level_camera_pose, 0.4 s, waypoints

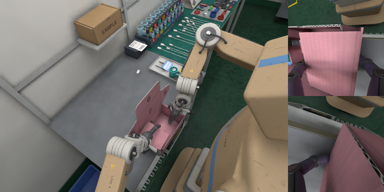R 86 837 438, -21 98 5, -31 -2 -95, 7, tips 0 -20 130, 0 4 129. L -12 772 297, 30 85 44, -47 53 -71, 103, tips 0 53 147, 0 -66 147. Base. Camera 1644, -6 81 58, 100 7 0
R522709359479598505469498405007t500500500i500500500 L497693324530585544453553429103t500500500i500500500 B500500500

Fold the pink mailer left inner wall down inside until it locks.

R522711359478597504470497405000t500507497i500495497 L497694325527588539450547427081t500490500i500511502
